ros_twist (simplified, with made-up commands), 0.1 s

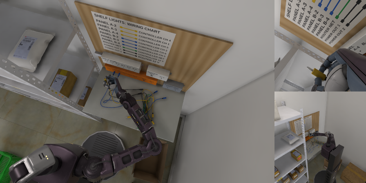R 508 -32 1212, -11 98 15, 98 13 -12, 2, tips 15 28 91, 16 47 91, 5 38 54, -9 36 48, -18 35 44. Base. Camera 250 -314 1977, 31 10 -94, 31 -95 1

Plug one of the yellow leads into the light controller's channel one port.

twist: {linear: {x: 0.055, y: -0.286, z: 0.008}, angular: {x: 0.48, y: -0.16, z: -0.50}}
gripper: {position: 0.000}
thumb: {thumb_x: 0.000, thumb_y: 0.000, thumb_z: 0.000}
index: {index_x: 0.000, index_y: 0.000, index_z: 0.000}
middle: {middle_x: 0.000, middle_y: 0.000, middle_z: 0.000}
ring: {ring_x: 0.000, ring_y: 0.000, ring_z: 0.000}
little: {little_x: 0.000, little_y: 0.000, little_z: 0.000}
cmd_vel: {linear: {x: 0.000, y: 0.000}, angular: {z: 0.00}}
